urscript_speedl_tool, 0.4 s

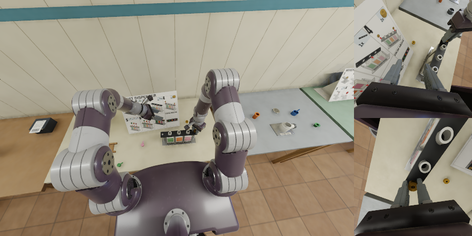R 130 730 393, 1 100 0, -71 0 71, 23. L -120 634 460, 61 74 28, 42 -1 -91, 56. Base. Camera 1709, 0 82 57, 100 0 0

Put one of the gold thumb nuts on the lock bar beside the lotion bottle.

speedl(in_tool([0.000, 0.000, 0.001, 0.00, -0.02, 2.23]), a=5) # right
rq_move(255) # right
speedl(in_tool([0.000, 0.000, 0.000, 0.00, 0.00, 0.00]), a=5) # left
rq_move(103) # left
set_base([0.000, 0.000, 0.000])
